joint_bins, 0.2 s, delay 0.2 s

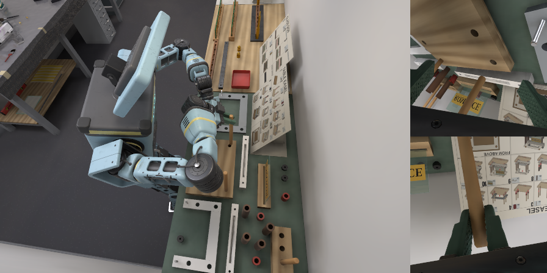R joints 125 23 -97 127 -124 90 -77, 459 -43 290, 77 4 -64, -5 100 0, 17. L joints 82 53 -80 129 -102 47 -157, 378 68 137, 14 -69 -71, 79 51 -34, 110. Torso joints 485. Base. Camera 372 -605 1084, -4 52 -85, 99 -7 -9

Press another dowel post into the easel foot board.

125 127 125 128 123 128 131 0 128 128 128 128 128 128 128 255 128 128 128 128
